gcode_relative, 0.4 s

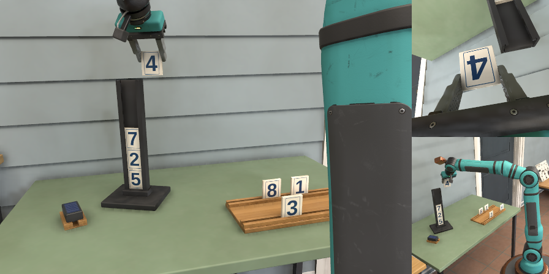R 755 199 431, 63 -22 -75, 33 94 -1, 55. Camera -139 213 413, 96 -17 -23, -18 -98 -2

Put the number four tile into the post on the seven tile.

G91 G1 X40.3 Y50.3 Z9.6 A0.0 B-0.3 C-1.5 S45.2
